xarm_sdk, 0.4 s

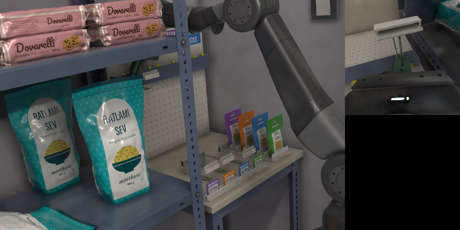R 717 270 323, 33 35 -87, -34 91 24, 3. Base. Camera -539 658 547, 89 -36 -27, -40 -91 -10
arm.set_servo_cartesian([716.7, 270.3, 322.6, 164.7, 25.0, -166.1])
arm.set_gripper_position(26)
base.move(0.0, 0.0, 0.0)

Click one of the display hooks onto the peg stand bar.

arm.set_servo_cartesian([717.6, 270.2, 322.3, 164.6, 25.1, -166.0])
arm.set_gripper_position(281)
base.move(-0.2, 0.0, 0.0)
